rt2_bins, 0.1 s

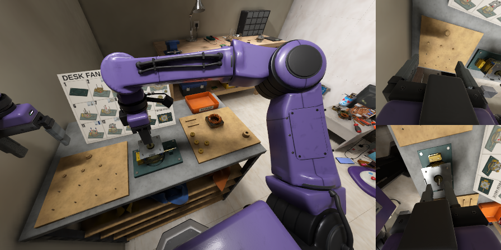R 424 -8 148, 0 -1 -100, 100 -5 0, 31. L 478 269 178, 0 0 -100, 0 -100 0, 94. Base. Head -23 46. Camera 124 -31 478, 64 -27 -72, -39 -92 0

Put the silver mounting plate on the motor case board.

0 128 128 122 128 128 128 61 128 128 128 128 128 128 0 128 128 128 128 128
